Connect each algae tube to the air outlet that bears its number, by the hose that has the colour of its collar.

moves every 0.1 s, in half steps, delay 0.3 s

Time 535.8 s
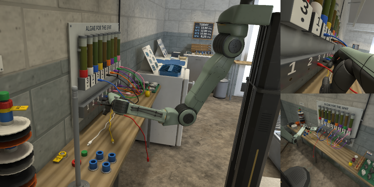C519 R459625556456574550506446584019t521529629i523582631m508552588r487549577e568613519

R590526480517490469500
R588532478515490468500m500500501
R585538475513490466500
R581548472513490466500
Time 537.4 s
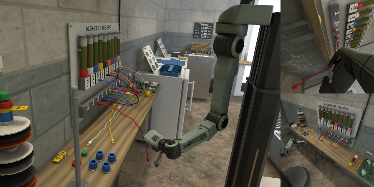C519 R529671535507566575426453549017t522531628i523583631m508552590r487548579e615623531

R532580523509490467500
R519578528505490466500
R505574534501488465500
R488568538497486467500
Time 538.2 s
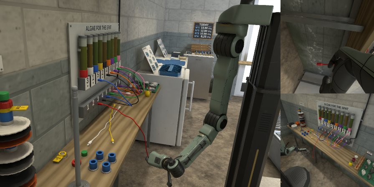C519 R540705546522548585405492530017t522531628i523583631m508552590r487548579e613623529

R455520538490484488500
R471508523495488495500
hold
hold
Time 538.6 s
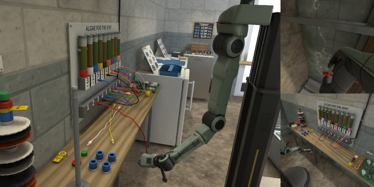C519 R528715557520551584402513516017t522531628i523583631m508552590r487548579e609623527

hold
R501500516i500498499
R503502535t500504500i501495499
R504500542i501495500
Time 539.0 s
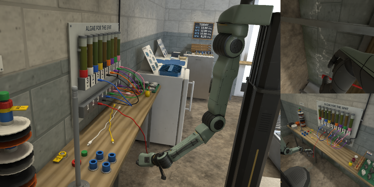C519 R526715558518552584402513513017t522531628i523583631m508552590r487548579e610623527

R504500538500500502500t500504500i500495500
R504500529i500495500
R504500521t500502500i501495500
R502500511t500502500i501495500
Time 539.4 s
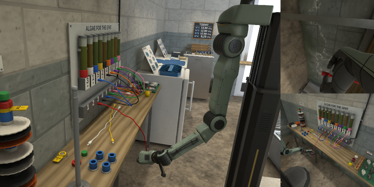C519 R527715565518552583402513513012t522534628i524578630m508552590r487548579e611623528

R501500504t500503500i501495500
Rt500503500i500495500
Rt500503500i500495500
Rt500503500i500495500
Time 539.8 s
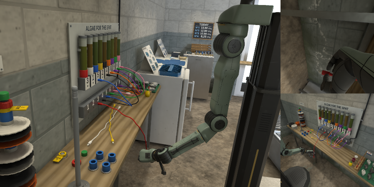C519 R528715569518552583402512513006t522537629i524572630m508552590r487548579e613623528

Rt500499500i500499500
Rt501504498i501496498m500500498r500500499
Rt501509496i502492496m500499496r500500496
Rt500503500i500497500m499500500r500500501
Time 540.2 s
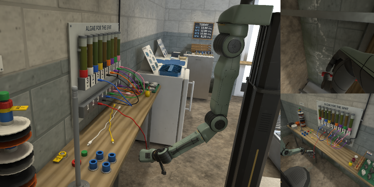C519 R528715569517552584402512513000t522540629i525566631m508552590r487548579e613623528

Rt499503502i499500502r500500502
Rm500501502
Rt500504501
Rt500502500
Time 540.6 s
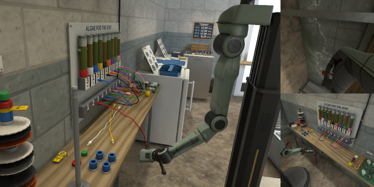C519 R528715569517552584402512513000t522545628i525562630m508552589r487548579e613623528

Rt501504497i501495497m500500499r500500499
Rt501504497m500500498r500500498
Rt500498500i500503499m500500499
Rt500489502i498514500m500500501r500500501
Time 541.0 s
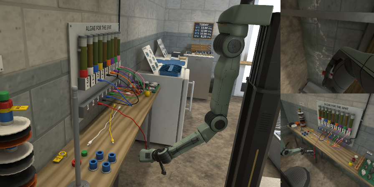C519 R528715569517552584402512513000t522547629i525563631m508553589r487548580e613623528

Rt500484502i498519500m500500502
Rt500486501
Ri499507500
Rt500498499
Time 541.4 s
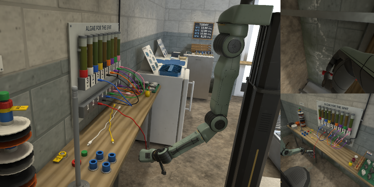C519 R528715569517552584402512513002t522541629i524571630m508552588r487548579e613623528

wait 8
R502500502
R501500504
hold
hold
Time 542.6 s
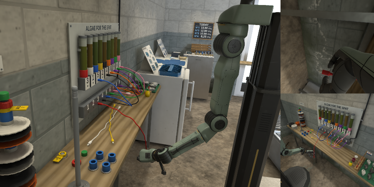C519 R528715569517552584402512513017t522531629i523582630m508553589r487548580e613623528

hold
R500498500492504500500
R500498500483508503500
R502500500479512504500
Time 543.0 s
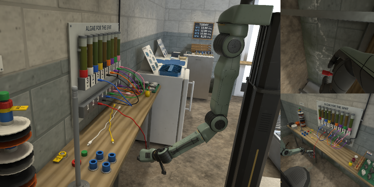C519 R528715570517552584402512513017t522531629i523582630m508553589r487548580e613623528

R502500500477512503500
R500500500479510504500
R500500500483508503500
hold
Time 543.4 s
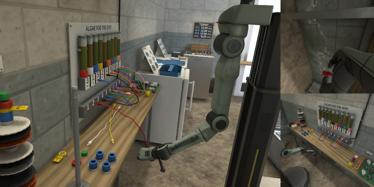C519 R528716569522562575402512518017t522531629i523582630m508553589r487548580e616623528

hold
R500500500500500500500
hold
hold
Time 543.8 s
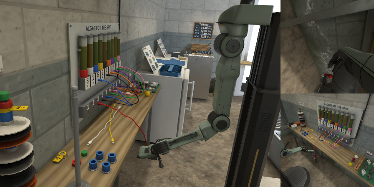C519 R528716569524570567403513521017t522531629i523582630m508553589r487548580e617623528

R500500500508498500500
R500500500517494497500
R498500498526490495500
R499502496529490496500
R501502496531488496500
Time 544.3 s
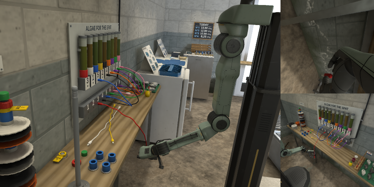C519 R528716569524567570403513521017t522531629i523582630m508553589r487548580e616623528

R500500498532488494500
R500502498530488494500
R498502498529490496500
R500502500523492497500
